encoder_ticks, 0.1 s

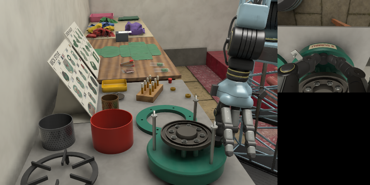R joints -10 34 0 124 -20 16 -17, 617 74 95, 14 -7 -99, 69 73 5, 14, tips 0 -20 176, 30 124 157, 0 18 178, -30 125 157. Torso joints 507. Base. Camera 1301 381 540, -66 -64 -39, -68 73 -3
1931,2430,2046,3462,1822,2225,1850,14,0,-20,176,30,124,157,0,18,178,-30,125,157,507,0,0,2048

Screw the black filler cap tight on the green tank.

1918,2424,2032,3461,1860,2226,1905,13,0,-20,176,30,125,157,0,18,178,-30,125,157,507,0,0,2048
